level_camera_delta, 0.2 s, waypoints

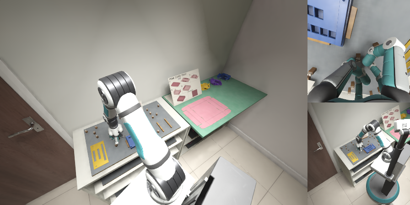R -276 811 481, 0 100 0, -100 0 9, 33, tips 0 28 100, 25 -8 109, 11 15 147, -16 22 108, -18 -6 146. Base. Camera 854, 0 67 74, 100 0 0

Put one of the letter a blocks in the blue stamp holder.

R500500500500500500495i500501501m495494498r500500500l507502499 B500500500
